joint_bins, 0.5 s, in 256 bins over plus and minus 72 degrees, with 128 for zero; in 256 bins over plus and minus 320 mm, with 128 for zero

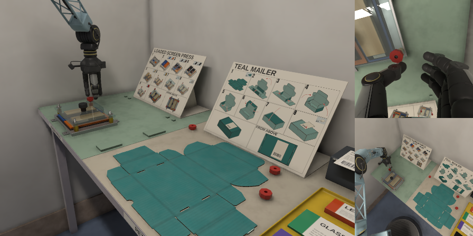R joints 5 71 -8 65 11 45 -37, 888 -136 76, 0 0 -100, 93 36 0, 37, tips 0 -30 175, 30 30 178, 0 30 178, -30 30 178. Torso joints 688. Base. Camera -362 -499 435, 93 -3 -37, -3 -100 1

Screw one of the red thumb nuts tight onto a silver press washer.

127 121 128 145 129 118 126 69 128 128 128 128 128 128 128 128 128 128 128 128 128 128 128 128
